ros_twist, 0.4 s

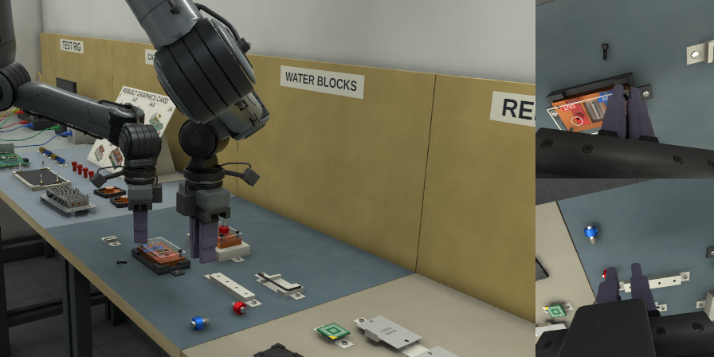R 245 -235 112, -1 0 -100, 0 100 0, 18. L 267 58 49, 0 0 -100, 43 90 0, 7. Base. Camera -278 -1084 505, 59 76 -25, 79 -61 3

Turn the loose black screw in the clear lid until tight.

right_twist: {linear: {x: 0.000, y: 0.000, z: 0.000}, angular: {x: 0.00, y: 0.00, z: 0.00}}
right_gripper: {position: 0.018}
left_twist: {linear: {x: 0.000, y: -0.001, z: 0.000}, angular: {x: -0.01, y: 0.01, z: -2.24}}
left_gripper: {position: 0.000}
cmd_vel: {linear: {x: 0.000, y: 0.000}, angular: {z: 0.000}}
